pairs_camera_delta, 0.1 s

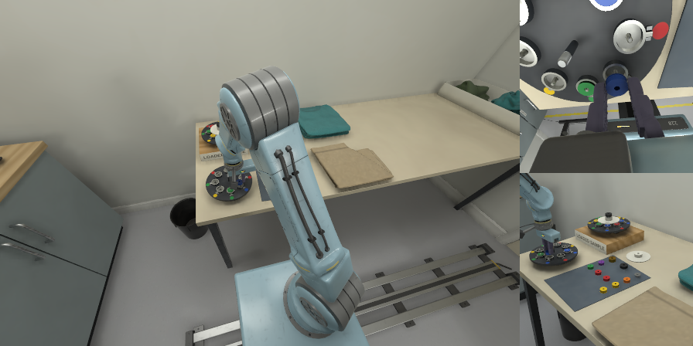R -94 31 730, 0 67 74, 95 -22 21, 23. Camera 639, 0 -67 -74

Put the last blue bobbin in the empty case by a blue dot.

position x=+0 y=+2 z=+2 rotation rx=+0.5 ry=+0.4 rz=-0.3 grip=-23
